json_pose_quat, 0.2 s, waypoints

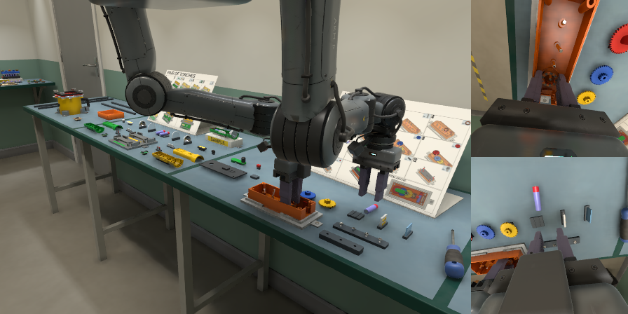R 415 -221 881, 0 0 -100, 0 -100 0, 30. L 310 -56 840, 0 0 -100, 100 -1 0, 31. Base. Camera -362 -514 1245, 67 66 -34, 70 -71 0
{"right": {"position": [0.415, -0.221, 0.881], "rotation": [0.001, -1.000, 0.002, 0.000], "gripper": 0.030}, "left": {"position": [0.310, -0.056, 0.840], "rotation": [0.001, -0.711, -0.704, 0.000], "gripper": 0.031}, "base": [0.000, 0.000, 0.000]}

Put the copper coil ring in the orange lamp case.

{"right": {"position": [0.415, -0.221, 0.882]}, "left": {"position": [0.311, -0.056, 0.834], "rotation": [0.000, -0.711, -0.704, 0.000], "gripper": 0.020}}
